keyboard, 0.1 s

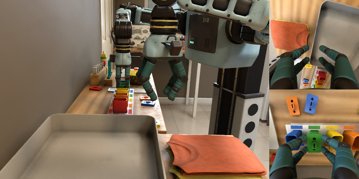R -45 270 961, 0 100 0, 1 0 -100, 34, tips 19 -25 130, 19 26 131, -19 26 131, -19 -25 131. L 62 167 524, 0 100 0, -98 0 -18, 25, tips 19 21 131, 19 -21 131, -19 -20 131, -19 21 131. Base. Camera 367, 0 29 96, 100 -1 0

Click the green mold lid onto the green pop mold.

R> d4 r10 e1 z6 thumb 0 -2 0 index 0 2 0 middle 0 2 0 ring 0 -2 0
